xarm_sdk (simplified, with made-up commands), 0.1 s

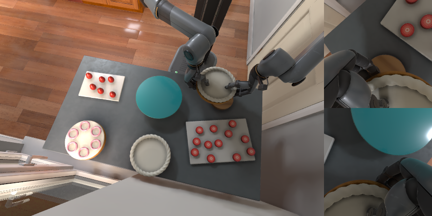R 573 119 940, -15 73 -67, 13 -65 -74, 33, tips 17 24 123, 26 76 125, 6 73 125, -15 77 121. L 546 243 941, 15 -73 -67, 14 -66 74, 33, tips 17 -26 122, 26 -77 124, 6 -75 125, -15 -79 121. Base. Camera 964 88 1614, -30 -13 -95, -40 92 0
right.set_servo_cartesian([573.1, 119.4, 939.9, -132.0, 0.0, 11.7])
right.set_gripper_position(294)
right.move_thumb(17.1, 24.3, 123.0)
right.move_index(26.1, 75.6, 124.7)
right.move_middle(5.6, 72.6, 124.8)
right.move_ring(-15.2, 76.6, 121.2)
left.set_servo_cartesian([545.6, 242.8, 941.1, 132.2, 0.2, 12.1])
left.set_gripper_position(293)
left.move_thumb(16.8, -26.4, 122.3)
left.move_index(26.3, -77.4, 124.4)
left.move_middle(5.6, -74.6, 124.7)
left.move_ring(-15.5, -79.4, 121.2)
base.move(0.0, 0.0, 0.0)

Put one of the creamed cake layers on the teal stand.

right.set_servo_cartesian([600.5, 72.1, 947.7, -132.0, 0.6, 11.2])
right.set_gripper_position(157)
right.move_thumb(17.8, 29.0, 122.2)
right.move_index(26.2, 72.0, 124.7)
right.move_middle(5.6, 69.0, 123.9)
right.move_ring(-15.3, 75.1, 120.3)
left.set_servo_cartesian([575.0, 195.1, 948.9, 132.2, 0.2, 11.1])
left.set_gripper_position(163)
left.move_thumb(17.1, -28.9, 121.9)
left.move_index(26.5, -74.6, 123.9)
left.move_middle(5.6, -71.9, 123.7)
left.move_ring(-15.5, -78.6, 121.2)
